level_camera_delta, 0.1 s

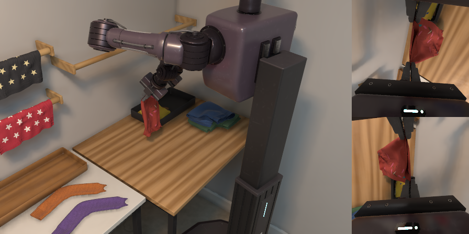R -67 721 1368, -58 78 23, -69 -62 37, 3. L -122 722 1265, -49 78 38, 70 61 -37, 2. Base. Camera 1822, 1 54 84, 100 -3 0

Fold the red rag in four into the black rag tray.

R500497509500501500497 L500497510500500500498 B500500500
